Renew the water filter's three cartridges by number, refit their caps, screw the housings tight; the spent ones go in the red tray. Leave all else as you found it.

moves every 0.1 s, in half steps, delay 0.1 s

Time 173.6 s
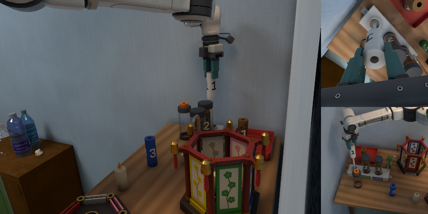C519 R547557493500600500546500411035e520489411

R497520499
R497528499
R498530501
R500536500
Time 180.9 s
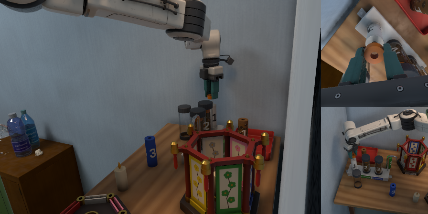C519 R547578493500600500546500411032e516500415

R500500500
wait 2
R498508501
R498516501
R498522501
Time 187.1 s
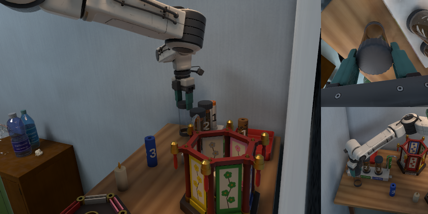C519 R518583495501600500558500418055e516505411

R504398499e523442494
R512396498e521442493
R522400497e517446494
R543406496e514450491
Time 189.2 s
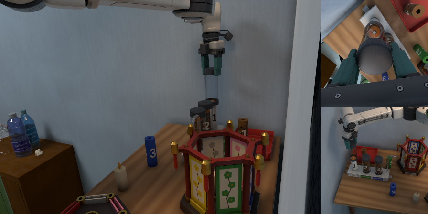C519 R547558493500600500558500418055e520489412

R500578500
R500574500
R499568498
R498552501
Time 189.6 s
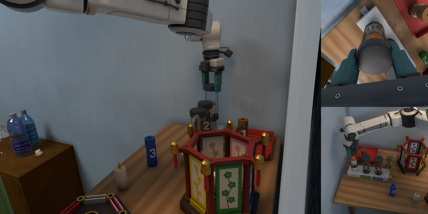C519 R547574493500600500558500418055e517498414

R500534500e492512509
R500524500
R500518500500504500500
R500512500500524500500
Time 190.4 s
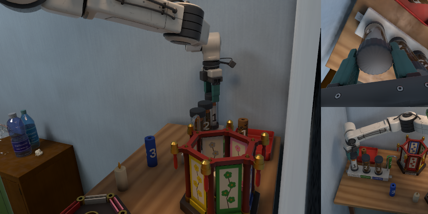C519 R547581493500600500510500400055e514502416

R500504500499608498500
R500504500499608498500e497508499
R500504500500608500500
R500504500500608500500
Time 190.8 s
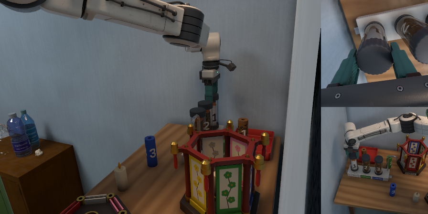C519 R547581493500600500437500422055e514504416

R500504500500610500500e496510499
R500504500500610500500
R500504500500608500500
R500504500500608500500
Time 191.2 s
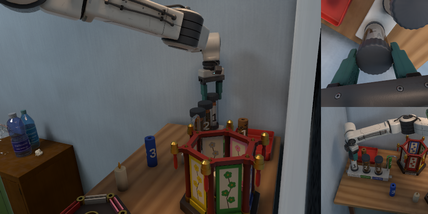C519 R547581493500600500400500490055e513506416

R500504500500608500500e494510500
R500504500500608500500
R500504500500608500500
R500504500500610500500e493512498
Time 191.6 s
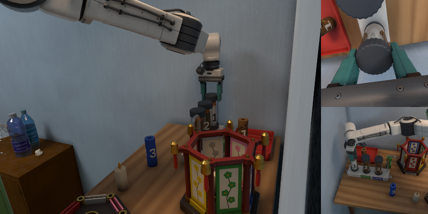C519 R547581493500600500423500563055e512509416

R500504500500610500500
R500504500500608500500
R500504500500608500500e494512500
R500504500500608500500
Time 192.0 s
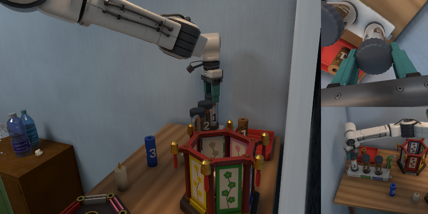C519 R547581493500600500491500600055e511511416

R500504500499606498500
R500504500499588498500
R500504500500564500500
R499504498500534500500
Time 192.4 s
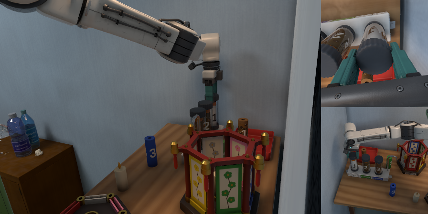C519 R547581493500600500551500586055e509514417

R499504498500512500500
hold
hold
R500504500500500500511
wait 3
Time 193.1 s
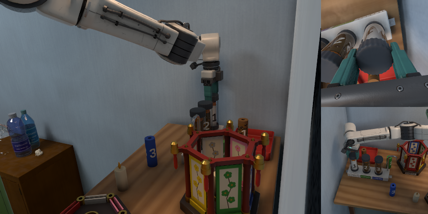C519 R547581493500600500555500583055e509514417

hold
hold
R499498498500488500500e505492496
R499498498500464500500
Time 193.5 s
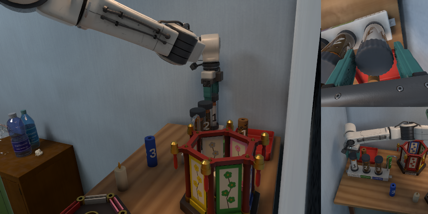C519 R547582493500600500555500584066e509514416

R500498500500434500500
R498500501500408500500
R500498500500394500500e511486496
R500498500500388500500
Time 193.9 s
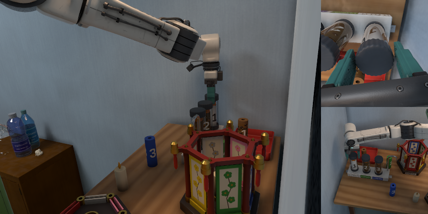C519 R547582493500600500504500600066e511512416

R500498500500388500500
R500498500500388500500e506484500
R500498500500388500500
R500498500500388500500
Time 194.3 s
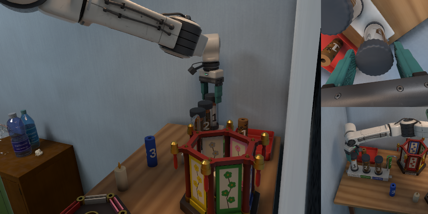C519 R547581493500600500429500571066e512508416

R499500498500388500500
R500498500500388500500e508484499
R500498500500388500500
R500498500500386500500
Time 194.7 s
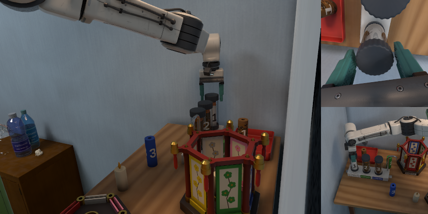C519 R547581493500600500400500496066e513506415

R499500498500388500500
R500498500500388500500e503486503
R498498501500388500500
R499498503500388500500
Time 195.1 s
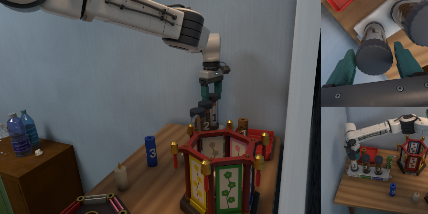C519 R547581493500600500435500424066e514504416

R498500501500388500500e503490501
R500498500500388500500
R501498497500400500500
R500498500500422500500
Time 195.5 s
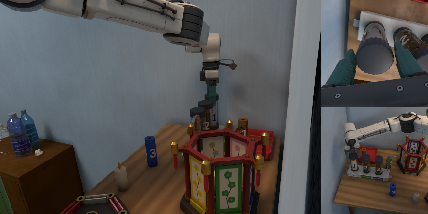C519 R547581493500600500511500401066e514502416

R500498500500450500500
R500500500500478500500
R500500500
hold
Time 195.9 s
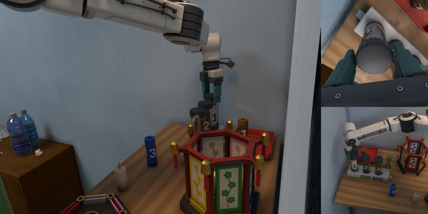C519 R547581493500600500541500409066e514502416

R500498500500500500460
R500498500500500500460
R500500500500500500460
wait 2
R499498498502500499460
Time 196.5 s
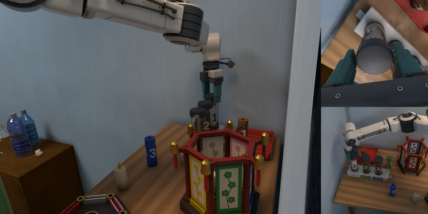C519 R547581493500600500541500409057e514502416

R500498500502500499490
R500498500500500500490
R500498500500514500490e502494499
R500498500500536500500
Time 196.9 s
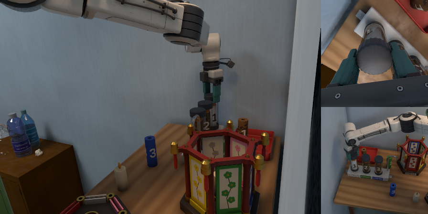C519 R547581493500600500540500408055e514502416

R500498500500562500500
R500500500500588500500
R500500500500602500500e497504499
R500500500500606500500
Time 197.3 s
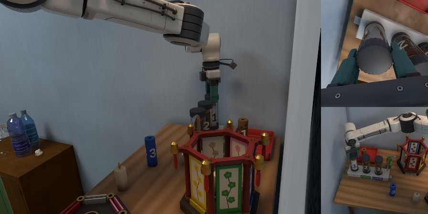C519 R547581493500600500489500401055e514503416

R500500500500606500500
R499500498500608500500e499508496
R499500498500608500500
R500500500500608500500
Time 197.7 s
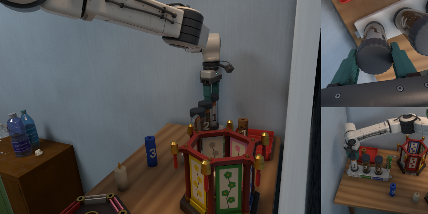C519 R547581493500600500422500437055e514505416

R500500500500606500500e497508499
R500500500500606500500
R500500500500608500500
R500500500500608500500e496510499
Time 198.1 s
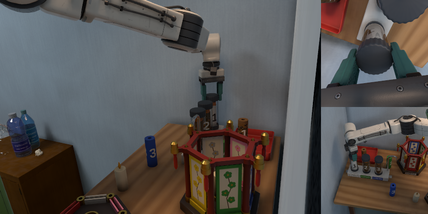C519 R547582493500600500401500511055e513507416

R500500500500606500500
R500500500500606500500
R500500500500608500500e494510500
R500500500500608500500
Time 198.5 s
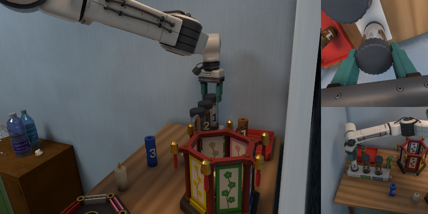C519 R547582493500600500437500578055e512510416

R500500500500606500500
R500500500500606500500e494512502
R500500500500608500500
R500500500500608500500
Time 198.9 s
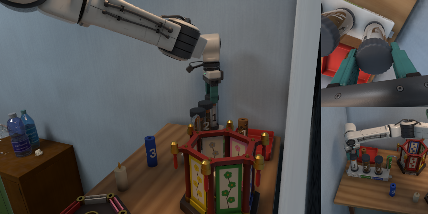C519 R547582493500600500511500599055e510512416

R500500500500596500500e492508502
R500498500500574500500
R500498500500548500500
hold
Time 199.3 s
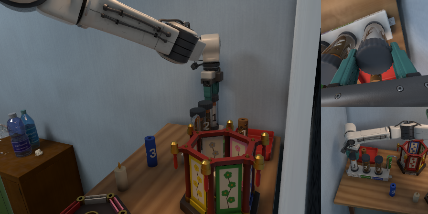C519 R547582493500600500567500574055e509514416

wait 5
R500496500
hold
hold
R500496500500500500511
hold
hold
hold
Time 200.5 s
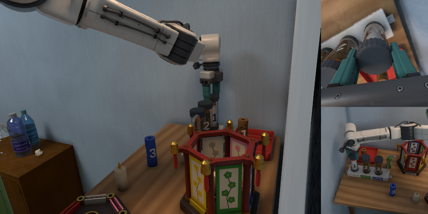C519 R547582493500600500571500571055e509514416

hold
hold
R497500499500488500500
R497500499500462500500
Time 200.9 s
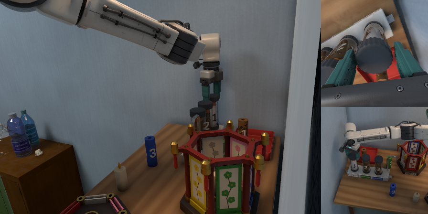C519 R547581493500600500568500573066e509514416

R499500498500434500500
R500500500500408500500e508488499
R500500500500394500500
R498500501500388500500
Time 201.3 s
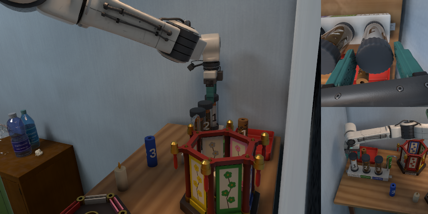C519 R547582493500600500514500599066e510512416

R498498501500388500500e511482501
R500498500500388500500
R501498497500388500500
R500500500500388500500
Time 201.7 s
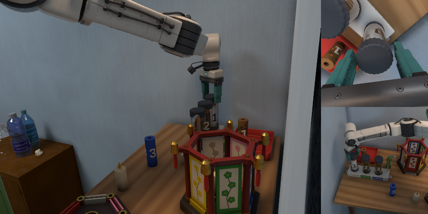C519 R547582493500600500436500577066e512509415

R500498500500388500500e507484502
R500500500500388500500
R499498498500388500500
R498500501500388500500e504488501
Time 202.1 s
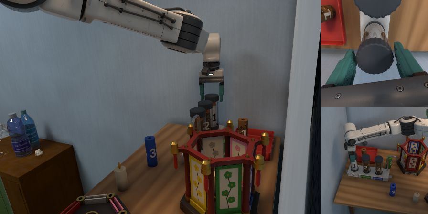C519 R547582493500600500400500505066e513507415

R500500500500388500500
R500498500500388500500
R500498500500388500500e503488501
R500498500500388500500
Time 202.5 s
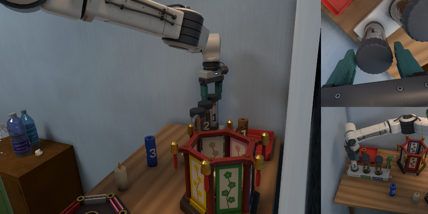C519 R547582493500600500428500430066e514504416

R500500500500388500500
R500500500500386500500e502490499
R500498500500400500500
R500498500500422500500
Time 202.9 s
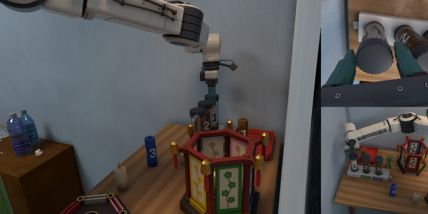C519 R547581493500600500500500400066e514502416

R500500500500450500500
R500500500502478499500
hold
R499500498500500500500
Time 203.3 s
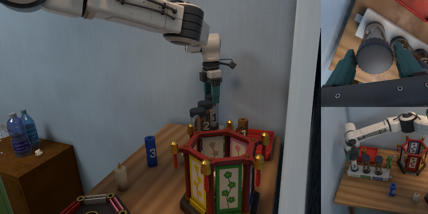C519 R547582493500600500522500403066e514503416

R498498501500500500460
R498498501500500500460
R500498500500500500460
hold
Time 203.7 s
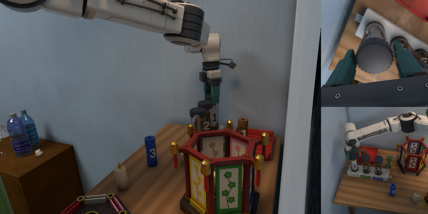C519 R547582493500600500523500403063e514503416

R500500500500500500460
R500500500500500500460
R500500500500500500490
R500500500500500500490
R500500500500514500490
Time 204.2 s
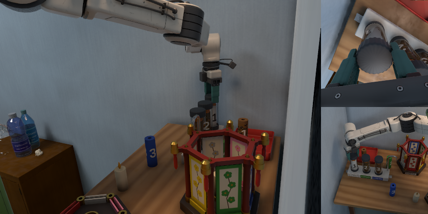C519 R547582493500600500523500403055e514503416

R500500500500538500500
R500500500500564500500e500500500
R500500500500588500500
R500500500500602500500
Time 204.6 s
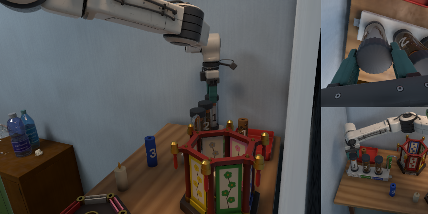C519 R547582493500600500479500402055e514503416

R500500500500608500500e497504499
R500500500500610500500
R500500500500610500500
R500500500500608500500
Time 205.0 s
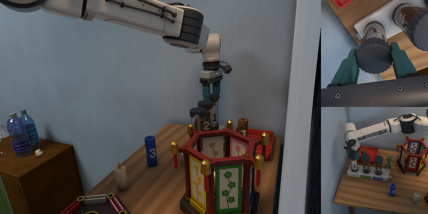C519 R547582493500600500415500447055e514505416

R500500500500608500500e496508501
R500500500500608500500
R500500500500608500500
R500500500500608500500e496508499
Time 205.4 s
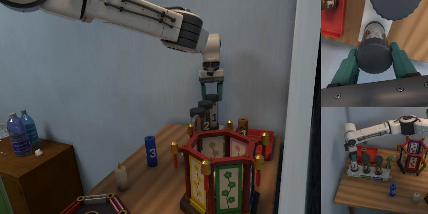C519 R547582493500600500403500523055e512507416

R500500500500610500500
R500500500500610500500
R500500500500608500500
R500500500500608500500e496508499
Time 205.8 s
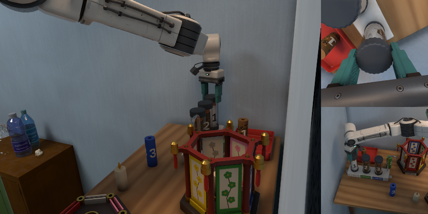C519 R547582493500600500449500586055e511510416

R500500500500608500500
R500500500500608500500
R500500500500608500500
R500500500500602500500e494510500
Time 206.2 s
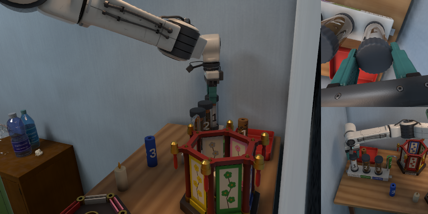C519 R547582493500600500525500597055e510513416

R500500500500590500500
R500500500500574500500
R500500500500560500490
R500500500500548500490
